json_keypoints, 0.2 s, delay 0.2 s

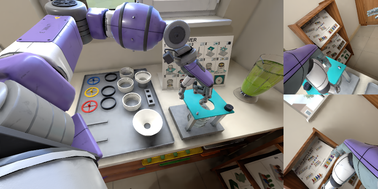R 264 -315 94, 98 21 0, 21 -98 0, 96, tips 15 -12 123, 21 106 124, 4 106 125, -13 107 122. L 459 148 197, -9 -6 -99, -47 88 -1, 34, tips 15 -13 125, 15 -81 126, 6 -43 74, -10 -40 66. Base. Head 50 46. Camera 148 62 500, 45 53 -72, 76 -65 0
{"right": {"points": [146.3, -339.7, 94.2, 251.5, -257.8, 94.0, 275.7, -371.3, 94.1], "thumb": [14.9, -12.1, 123.1], "index": [21.1, 105.7, 124.2], "middle": [4.0, 106.4, 125.3], "ring": [-12.5, 106.7, 121.6]}, "left": {"points": [469.7, 156.0, 316.7, 446.5, 172.2, 197.0, 472.0, 124.6, 197.7], "thumb": [14.7, -13.0, 124.5], "index": [14.9, -80.6, 125.8], "middle": [5.9, -43.5, 74.3], "ring": [-9.9, -40.3, 65.6]}, "base": [0.0, 0.0, 0.000], "head": [0.869, 0.809]}

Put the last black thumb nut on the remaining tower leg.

{"right": {"points": [146.4, -339.7, 94.1, 251.7, -258.0, 93.9, 275.9, -371.4, 93.9], "thumb": [14.9, -12.0, 123.1], "index": [21.1, 105.6, 124.2], "middle": [3.9, 106.3, 125.3], "ring": [-12.6, 106.7, 121.6]}, "left": {"points": [483.8, 250.0, 306.2, 451.5, 245.6, 188.9, 480.6, 216.2, 189.3], "thumb": [14.7, -21.6, 124.5], "index": [15.0, -69.8, 125.9], "middle": [5.9, -43.5, 74.2], "ring": [-9.9, -40.3, 65.7]}, "base": [0.2, -0.2, 0.000]}
